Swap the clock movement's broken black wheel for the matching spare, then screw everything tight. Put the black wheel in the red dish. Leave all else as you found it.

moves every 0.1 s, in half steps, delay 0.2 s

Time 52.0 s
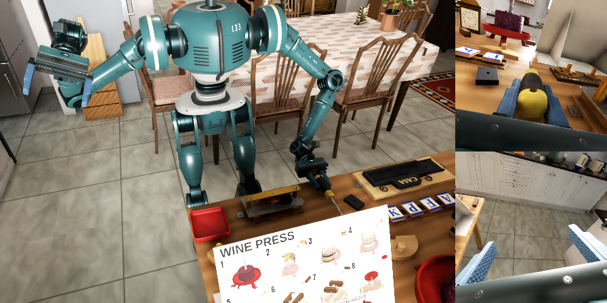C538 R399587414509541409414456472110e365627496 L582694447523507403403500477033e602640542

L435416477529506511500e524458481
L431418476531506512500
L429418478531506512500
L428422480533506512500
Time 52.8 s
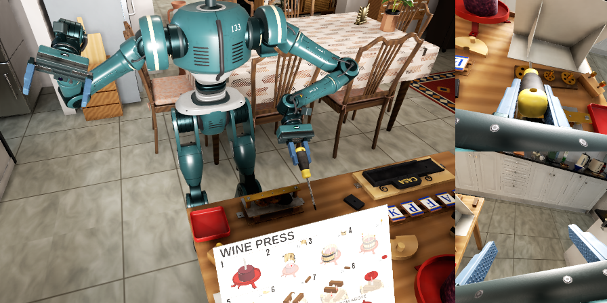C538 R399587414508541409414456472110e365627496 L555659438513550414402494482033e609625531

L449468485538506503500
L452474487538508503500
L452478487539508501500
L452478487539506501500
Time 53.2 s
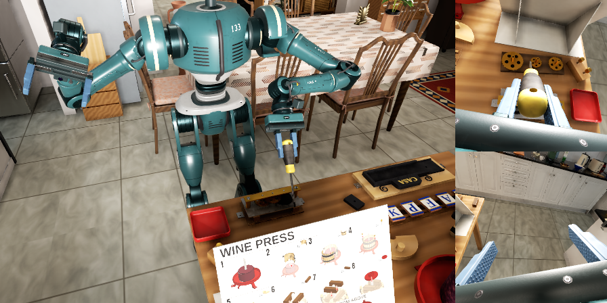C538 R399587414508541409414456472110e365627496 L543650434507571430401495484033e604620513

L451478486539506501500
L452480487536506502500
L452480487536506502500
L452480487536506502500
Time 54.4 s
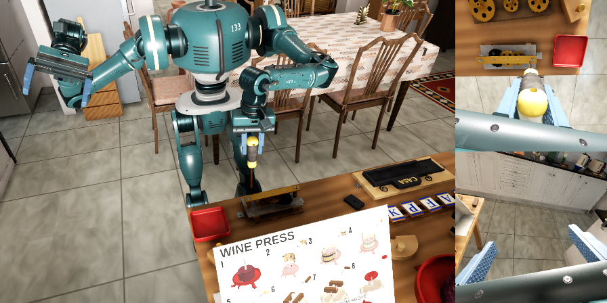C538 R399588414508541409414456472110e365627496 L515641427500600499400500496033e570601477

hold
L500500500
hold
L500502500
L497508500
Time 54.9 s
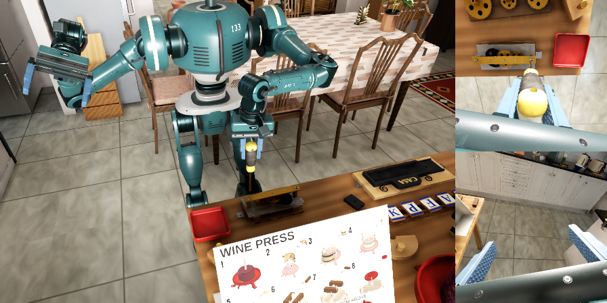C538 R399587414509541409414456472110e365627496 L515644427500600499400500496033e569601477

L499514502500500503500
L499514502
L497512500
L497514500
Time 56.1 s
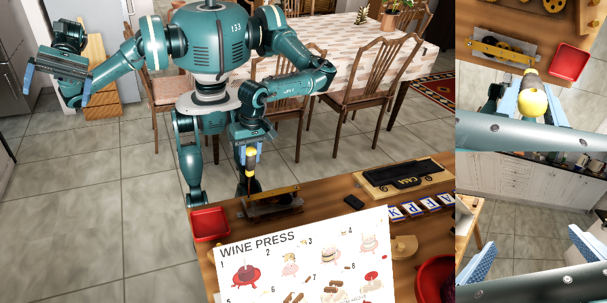C538 R399587414509541409414456472110e365627496 L514649427499600498410498457033e569604478

L498512499502386501500
L499512502502386501500e494514501
L500512500502388501500e498512503
L500512503500388503500
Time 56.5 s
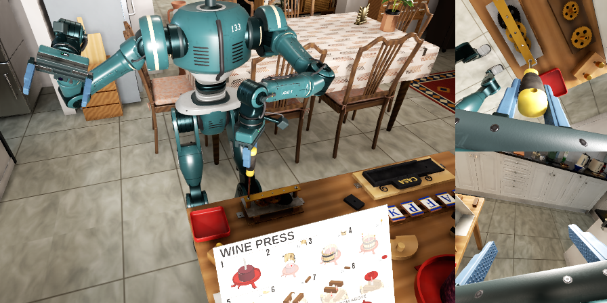C538 R399587414509541409414456472110e365627496 L514649426500600497469497405033e568607478

L498512499502388501500
L500512497503386502500
L503512500502386504500e500504500
L502512501500388503500e506498502
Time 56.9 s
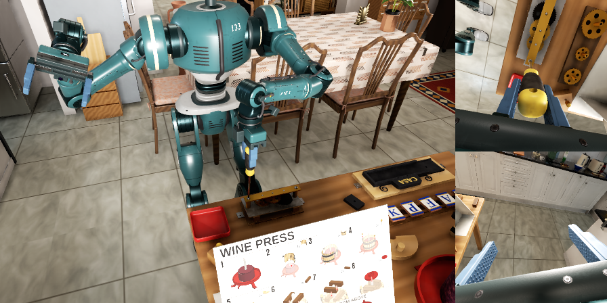C538 R399587414509541409414456472110e365627496 L514649426502600497547497412033e567609478

L500512503500388503500e500504500
L499512502502386501500e500498500
L499512502502386501500
L503510500502386504500
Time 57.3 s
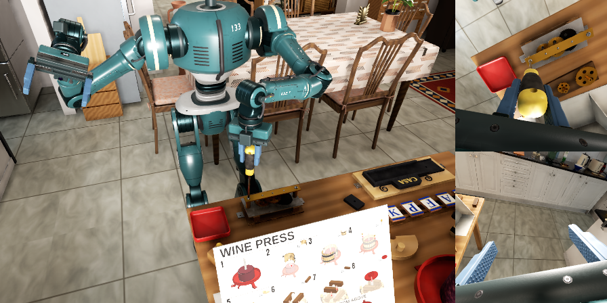C538 R399587414509541409414456472110e365627496 L514649426502600497596497473033e567609478

L503510500502388504500e504498501
L500510503500388503500e507492500
L499510502502386501500
L499510502502388501500e498514503
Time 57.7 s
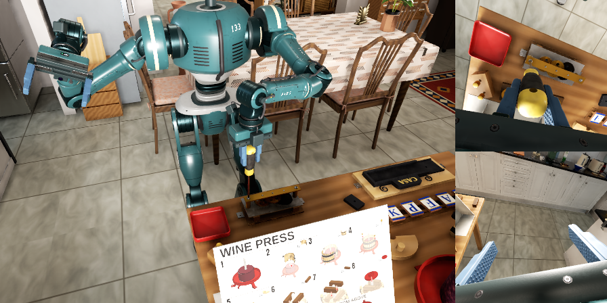C538 R399587414509541409414456472110e365627496 L515649426501600499586499551033e567609478

L500510503500392503500e504500501
L500510503500418503500e508500503
L499510502502446501500e503502502
L499510502502472501500e500504500
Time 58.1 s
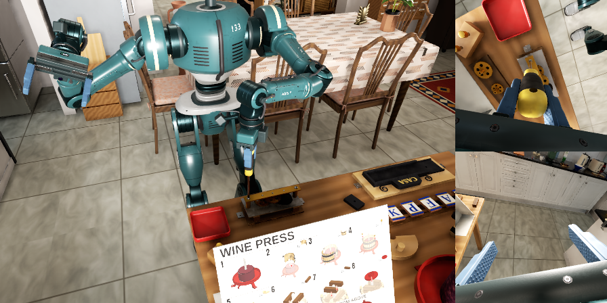C538 R399587414509541409414456472110e365627496 L515649427501600500526500597033e567608478

Le500510503
hold
hold
L499500502502516501500
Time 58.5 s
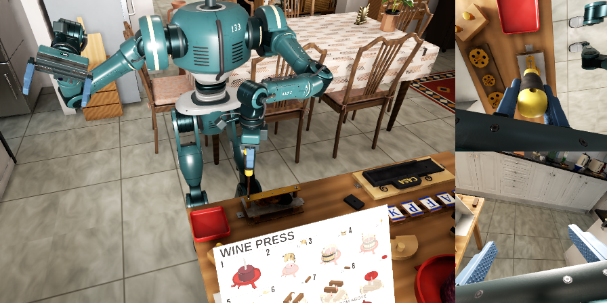C538 R399587414509541409414456472110e365627496 L515649427501600500509500600033e567608478

L500490500502536501500
L498488499503570500500
L498490499503598500500
L500498500500610500500e505478496
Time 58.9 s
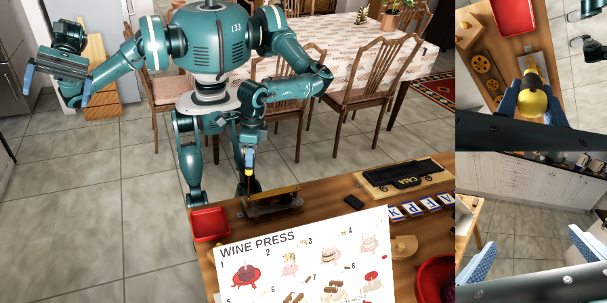C538 R399588414509541409414456472110e365627496 L515648427500600500526500596033e567608478

L500500500500612500500
L501500498500614500500
L500500500500614500500
L500500500500614500500
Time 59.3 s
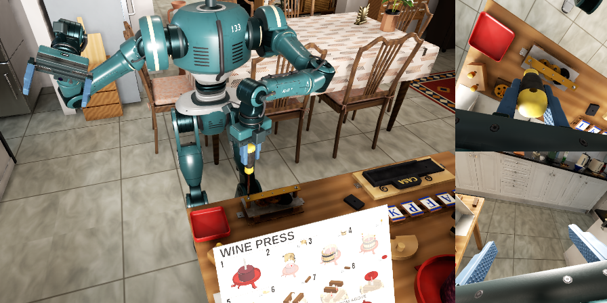C538 R399587414509541409414456472110e365627496 L515647426501600500592499539033e568604477

L500498500500614500500
L499498502498616499500e506482499
L499500502498616499500
L497500500501614498500
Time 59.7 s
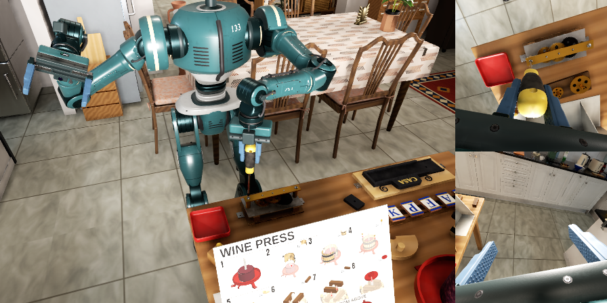C538 R399587414509541409414456472110e365627496 L515647426501600499595499468033e569603477

L497500500501614498500
L500500500500616500500
L500500500500614500500
L502500501500614500500e504490501
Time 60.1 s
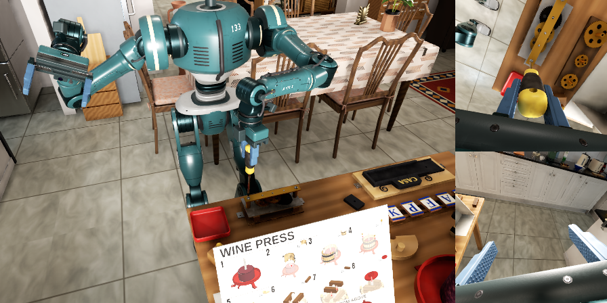C538 R399588414509541409414456472110e365627496 L514647427501600498540498408033e569601477

L500500500500616500500
L502500501500616500500
L500500503498614499500
L500498503498614499500
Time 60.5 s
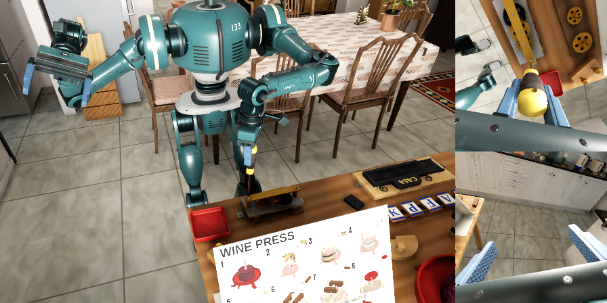C538 R399587414509541409414456472110e365627496 L514647427499600498460498409033e570599477

L502498501500616500500e501490498
L500500500501616498500
L501500498500608500500
L500506500500582500500
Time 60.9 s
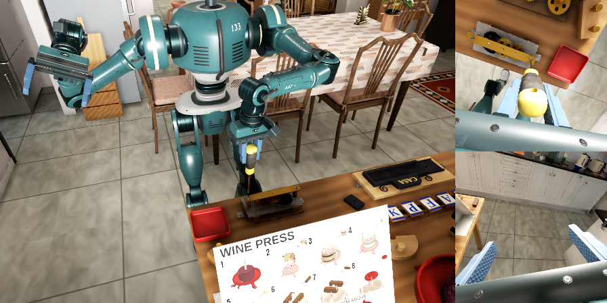C538 R399588414509541409414456472110e365627496 L514647427498600499405498469033e571598478

L500512500500548500500
L500514500500510500500
L498514499500476500500
L498514499500438500500e503502502
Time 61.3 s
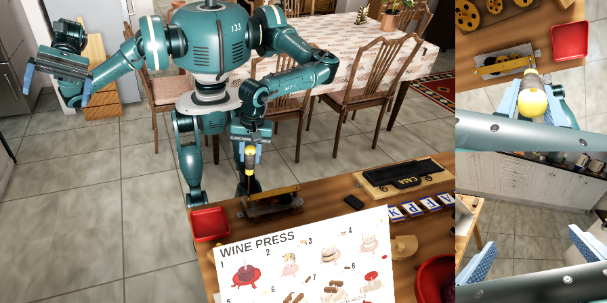C538 R399587414509541409414456472110e365627496 L514648427499600499402499518033e571598477

L500514500499410502500
L500514500499396502500
L498514499500392500500
L501514498502392501500
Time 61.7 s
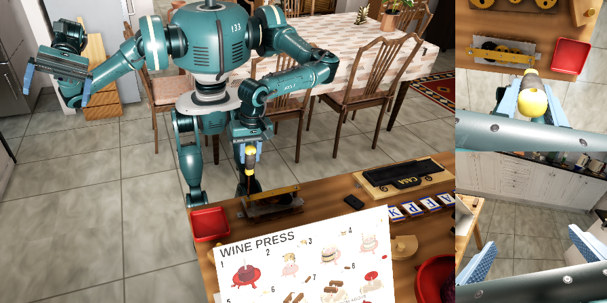C538 R399587414509541409414456472110e365627496 L514648427498600498404498472033e571598477

L502514497502392501500
L503514500502390501500e502506501
L502514501500390500500e498504499
L500514503500392500500
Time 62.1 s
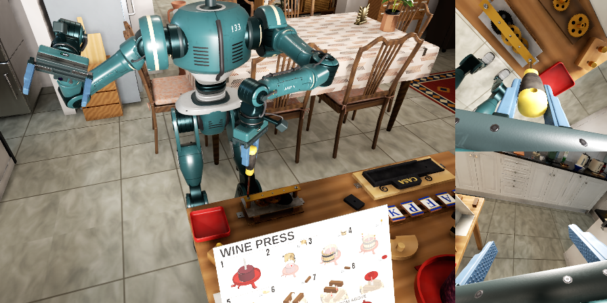C538 R399587414509541409414456472110e365627496 L514648427499600498451497413033e570600478

L501514498503392500500
L500514500503392500500
L503514502502392501500
L502514504502392501500
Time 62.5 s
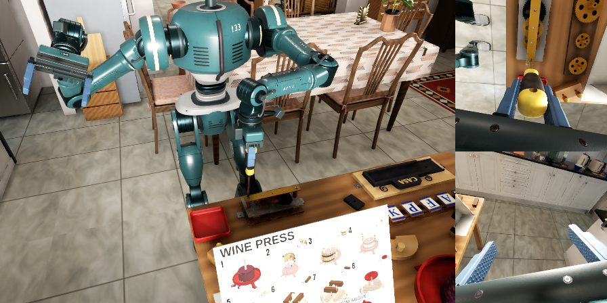C538 R399587414509541409414456472110e365627496 L514648426500600497525497403033e570601477

L503514502503390502500
L500514500504390501500e493510500
L500514503503392502500e494506498
L500514503503392502500
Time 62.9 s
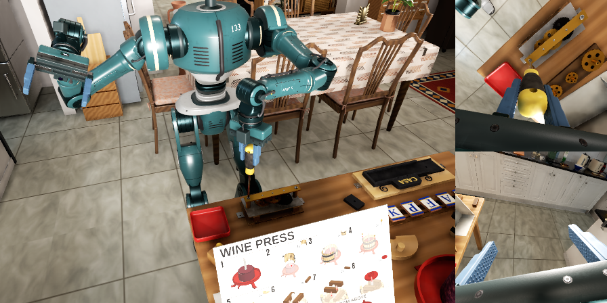C538 R399587414509541409414456472110e365627496 L514648426501600497590497456033e569603477

L500514503503392502500
L499514502503390502500
L500514503502392504500
L500514503502392504500
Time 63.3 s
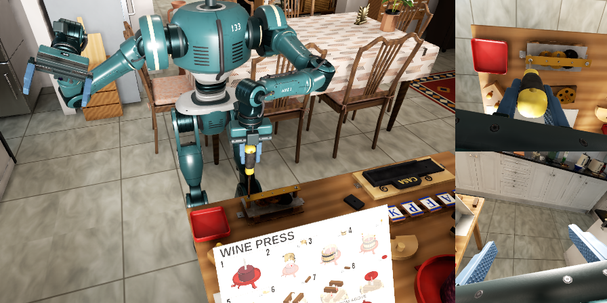C538 R399587414509541409414456472110e365627496 L515648426502600498598498521033e568604477

L500514503502392504500
L500514503502392504500e499516502
L498512503500396503500
L498512503500418503500
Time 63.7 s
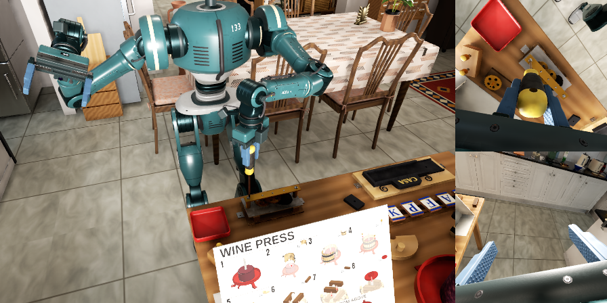C538 R399587414509541409414456472110e365627496 L515648426502600499556500583033e567607477

L497514500502446501500
L497514500502472501500
hold
hold
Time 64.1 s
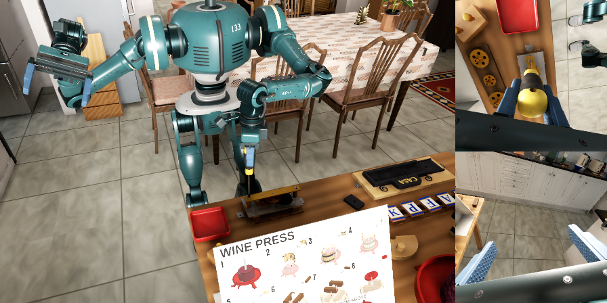C538 R399587414509541409414456472110e365627496 L515648427501600500509500600033e567609478

hold
L500500503500514503500
L502490501500534503500e510476497
L501488498502568501500e511460495
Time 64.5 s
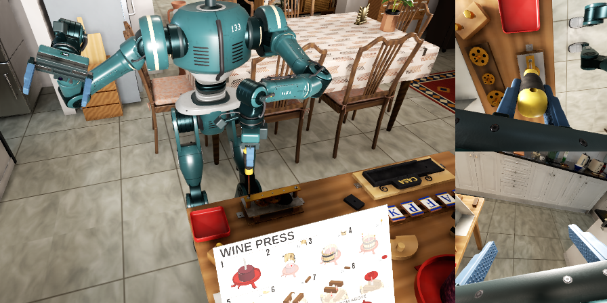C538 R399587414509541409414456472110e365627496 L515648427501600500508500600033e566609478

L498490499501596498500
L498496499501612498500
L500500500500614500500
L500500500500614500500
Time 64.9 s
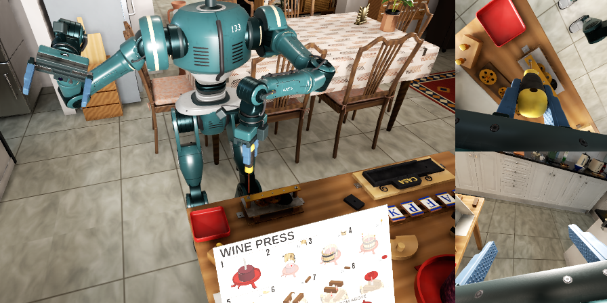C538 R399587414509541409414456472110e365627496 L514646427501600500559499581033e568604477

L500500500500614500500e503488500
L500498500500614500500
L498500499501614498500
L497500498501614498500
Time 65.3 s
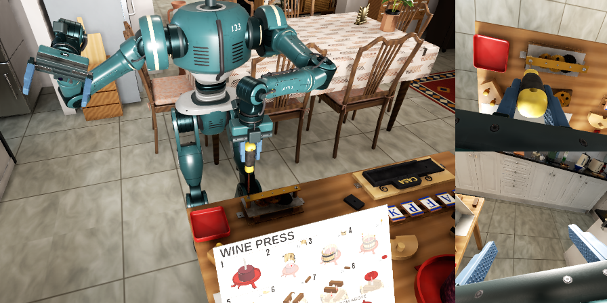C538 R399587414509541409414456472110e365627496 L515646427501600499600499501033e569601477

L498500499500614500500e504490501
L500500500500616500500
L502500501500614500500
L499500502500616500500e506492502
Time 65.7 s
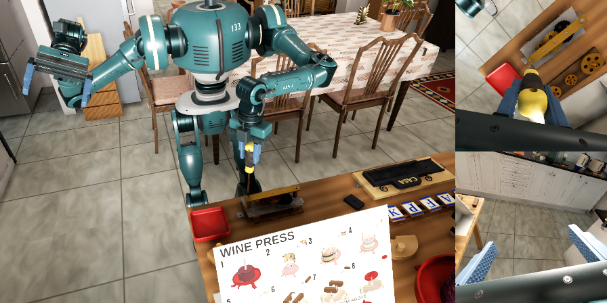C538 R399587414509541409414456472110e365627496 L514646426501600498576498435033e569600477

L499500504498614499500
L500500503498614499500
L503500500500614500500
L498498499501614498500e502492501
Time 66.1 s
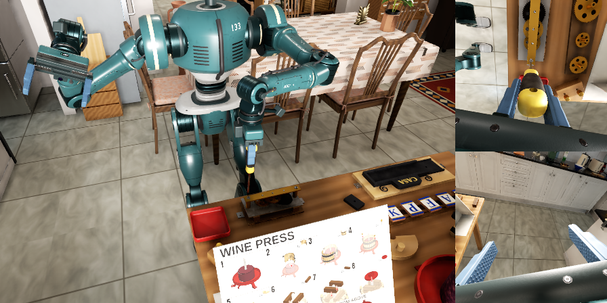C538 R399587414509541409414456472110e365627496 L514646427500600497492497400033e571599477

L498498499501614498500
L502500501500616500500
L502502501500616500500
L502500501500616500500e501490498
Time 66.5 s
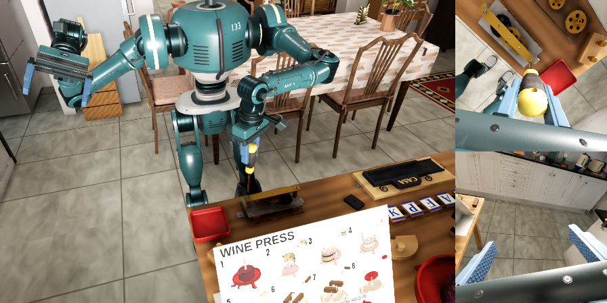C538 R399587414509541409414456472110e365627497 L514646427499600498428498430033e570597477

L500500500500610500500
L501504498500582500500
L500510500500548500500
L500514500500510500500
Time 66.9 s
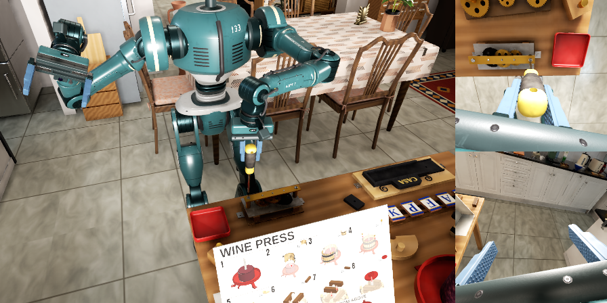C538 R399588414508541409414456472110e365627496 L514647427498600499400498503033e571597477

L500510500500476500500
L500508500500436500500
L500508500500404500500
L500508500500386500500e502504501
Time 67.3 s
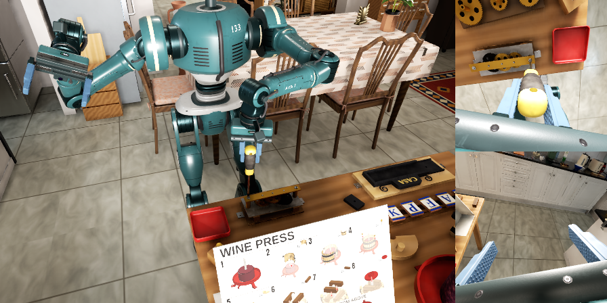C538 R399587414509541409414456472110e365627496 L514648427498600499400498495033e571598477

L500508500500382500500e502500501
L502508501500382500500
L502508501500382500500
L501508498503384500500
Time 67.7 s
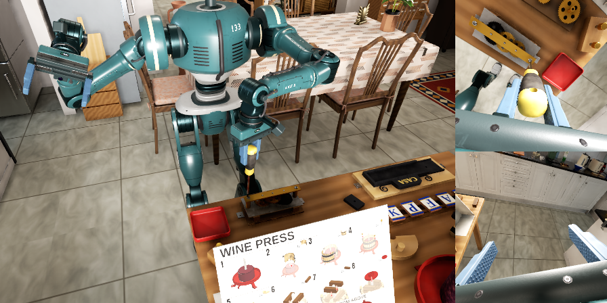C538 R399587414509541409414456472110e365627496 L514648427498600498428497431033e571598477

L501508498503382500500
L503508500503382500500
L503508502502382501500e497504498
L502508501503384500500
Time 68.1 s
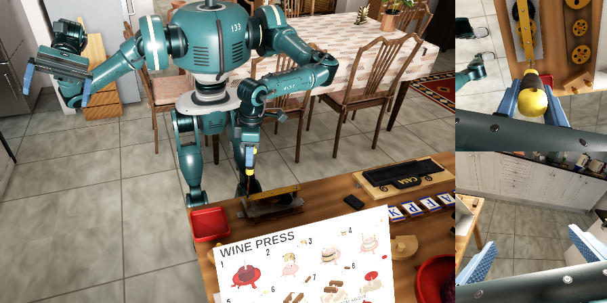C538 R399588414509541409414456472110e365627496 L514648426499600497503497400033e570600477

L500508503503382500500
L500508503503382500500
L502508504502382501500
L503506502503382502500
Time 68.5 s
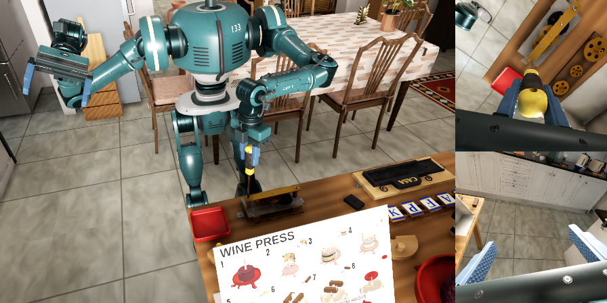C538 R399587414509541409414456472110e365627496 L514648426501600497576497435033e570601477

L503506502503384502500e496508499
L502506504503382502500
L498506503503382500500
L500506503503382502500
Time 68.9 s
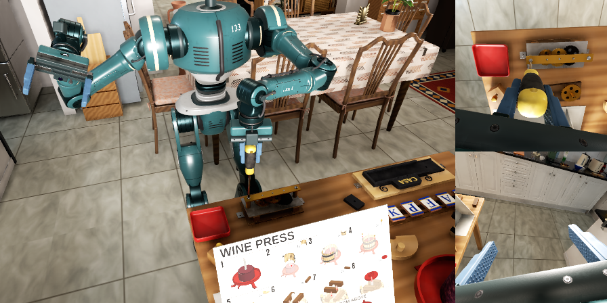C538 R399587414509541409414456472110e365627496 L515648426501600498599499512033e569603477

L500506503503384502500
L503506502502384504500e499514502
L498506503502388501500
L498506503502412501500
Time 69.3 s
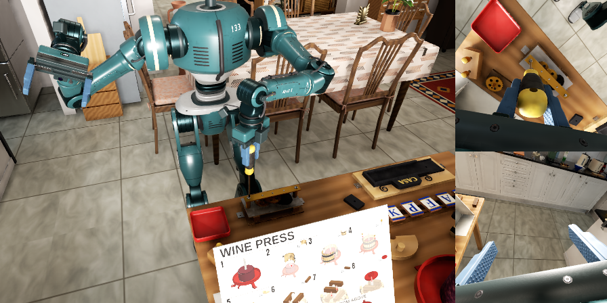C538 R399587414509541409414456472110e365627496 L515648426501600499558500581033e568605477

L499506502502444501500
L499506502502472501500
L499506502502488501500
hold
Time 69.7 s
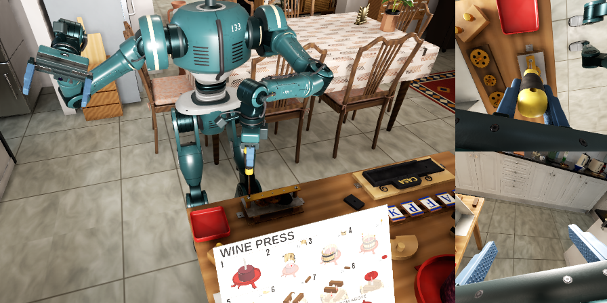C538 R399587414509541409414456472110e365627496 L515648426501600500508500600033e567607478

hold
L499496502502514501500
L499488502502536501500
L501486498502568501500e504482498
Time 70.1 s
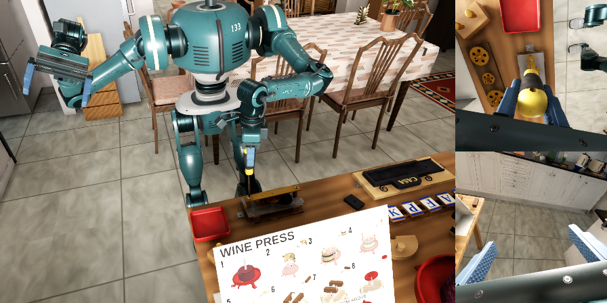C538 R399587414509541409414456472110e365627496 L515648427501600500507500600033e567607478

L502492501500596500500e505478496
L501498498500610500500
L501500498500614500500
L497500498501614498500
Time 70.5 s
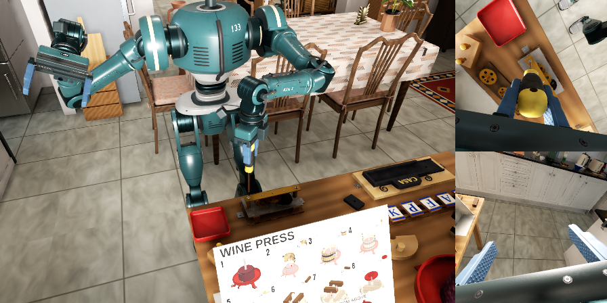C538 R399587414509541409414456472110e365627496 L515646427501600500566500575033e568604477

L499500502498614499500
L500500500500616500500e506484499
L502500501500616500500
L498498499501614498500
